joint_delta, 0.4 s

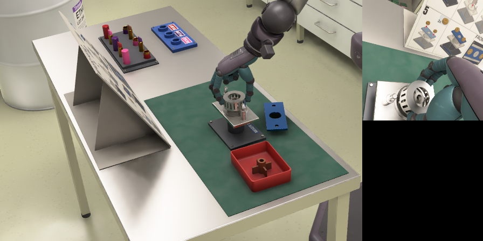R joints -7 23 -2 111 -55 23 81, 555 0 105, 0 0 -100, 88 -47 0, 49, tips 15 13 124, 24 77 125, 6 77 125, -10 42 56, -22 42 51. Torso joints 671. Base. Camera 1104 1179 903, -27 -79 -55, -92 38 -10

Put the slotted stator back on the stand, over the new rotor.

R486516483506468483540485t501523496i499489498m500489497r500500500l500500500 B500500500
